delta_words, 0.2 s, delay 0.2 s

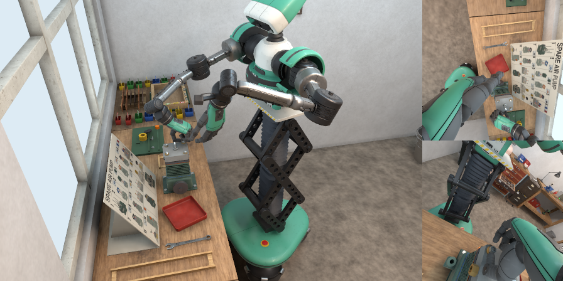R -150 862 1265, 1 100 -1, 100 -1 5, 12, tips 17 28 106, 17 67 108, 7 44 74, -10 40 66, -21 39 59. L -77 606 1011, -64 41 65, -24 -91 34, 10, tips 69 -88 87, 29 -109 120, 5 -116 127, -18 -110 121, -41 -93 104. Base. Camera 1057, -2 56 83, 100 4 0

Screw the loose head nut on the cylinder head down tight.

R left 1 near 1 tipaway 0 close 6t500505500i501495500m500500500l500500500 L right 0 close 1t499501500i500500500m500500500r500500500l500500500 B500500500
